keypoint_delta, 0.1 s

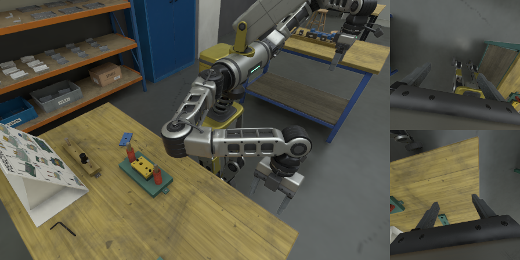R 213 564 329, -14 97 -17, 75 0 -66, 78. L 591 387 854, 0 100 0, -64 0 -76, 110. Base. Camera 776, 1 67 74, 100 -1 0

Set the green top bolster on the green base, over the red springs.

R457514479500500499500500499 L500500500
